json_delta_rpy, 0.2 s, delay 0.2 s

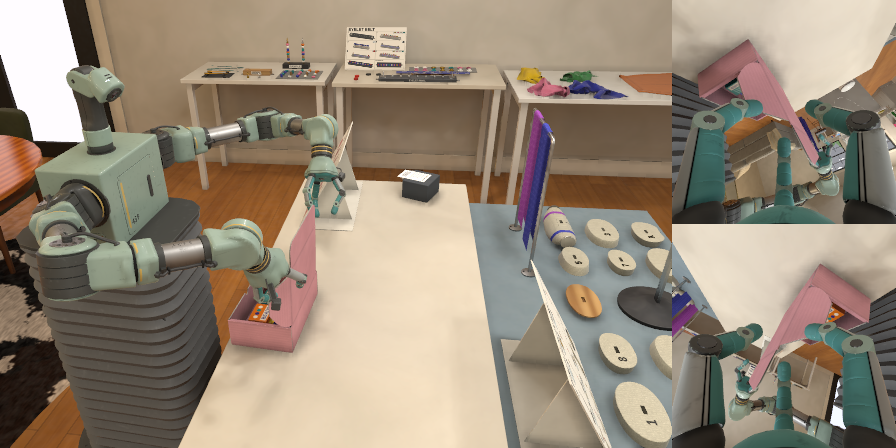R 535 -185 253, 13 62 -78, -99 10 -8, 56, tips 0 -36 147, 31 18 147, -31 18 147. L 543 166 254, 9 -63 -77, 100 5 8, 56, tips 0 36 146, 31 -18 146, -31 -18 147. Base. Camera 851 -1123 942, -18 86 -48, 98 19 -2

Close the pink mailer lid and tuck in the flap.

{"right": {"position": {"x": 2.2, "y": 2.5, "z": 7.3}, "rotation": {"roll": 0.8, "pitch": 6.0, "yaw": -5.6}}, "left": {"position": {"x": 2.2, "y": -3.6, "z": 7.2}, "rotation": {"roll": 0.0, "pitch": 5.8, "yaw": 5.7}, "grip": 0.40}}
